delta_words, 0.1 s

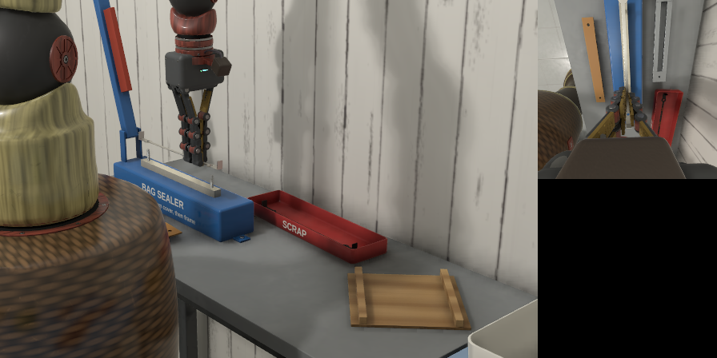R -123 450 1434, 0 100 -1, 76 0 65, 4. Camera 576, 0 33 94, 100 0 0

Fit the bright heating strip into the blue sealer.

R down 9 away 2 tipaway 0 close 4
